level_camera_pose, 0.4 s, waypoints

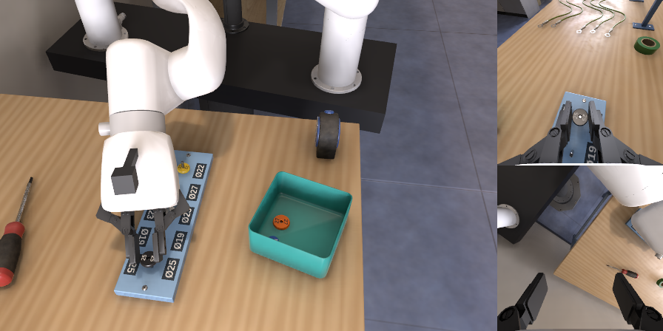R -295 237 695, 3 100 -1, 47 -2 -88, 89. L -153 506 300, 7 58 -81, -100 0 -9, 24. Camera 565, -2 76 66, 100 3 0
R426559424503600499547498412089 L462627325507558419400500491024

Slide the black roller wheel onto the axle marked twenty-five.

L462630325507558419400500491009
